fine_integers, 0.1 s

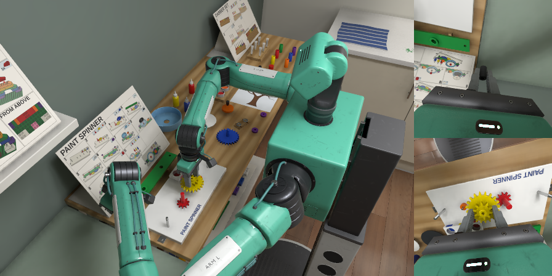R 412 108 95, 0 -1 -100, 3 100 -1, 44. L 555 359 155, 39 0 -92, -1 100 0, 17. Base. Camera 5 812 1050, 32 -66 -68, -90 -44 0
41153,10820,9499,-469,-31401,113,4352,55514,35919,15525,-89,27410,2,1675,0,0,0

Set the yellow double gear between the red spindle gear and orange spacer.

41259,10921,9016,-606,-31388,129,3372,55508,35919,15529,-89,27398,18,1,-2,11,1
